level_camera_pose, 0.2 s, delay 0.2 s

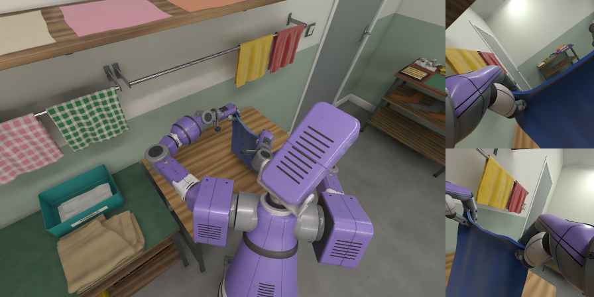R 197 772 741, -4 76 65, 44 -57 70, 0, tips 15 48 120, 20 59 126, 5 57 125, -12 51 121. L 89 771 889, 45 82 35, -65 57 -50, 0, tips 20 -48 121, 21 -60 126, 5 -50 122, -13 -51 122. Base. Camera 1052, 2 75 66, 100 -2 0
R549693435496576565544443570000t500500500i500500500m500500500r500500500 L522693472545582535435557450000t500500500i500500500m500500500r500500500 B500500500

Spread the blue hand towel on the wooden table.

R543702430496576564544444570000t504525486i500476489m500489495 L516702468545583534435556449000t500474485i499525489m500506497
